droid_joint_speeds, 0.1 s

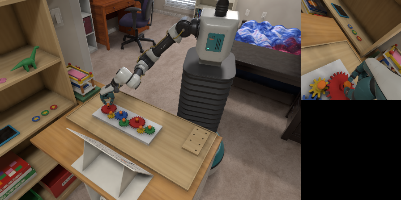R joints 7 43 100 6 -97 80, 406 -542 82, 0 0 -100, 19 -98 0, 5, tips 15 33 124, 15 62 126, 6 44 66, -10 42 59, -21 41 53. Torso joints 330. Base. Camera 1215 -57 886, -73 -20 -65, -28 96 1

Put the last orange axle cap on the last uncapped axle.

[0.01, -0.06, -0.11, -0.06, 0.10, -0.03, 1.00, 0.000, 0.000, 0.000, 0.000, 0.000, 0.000, 0.000, 0.000, 0.000, 0.000, 0.000, 0.000, 0.000, 0.000, 0.000, 0.000, 0.000, 0.000, 0.00]
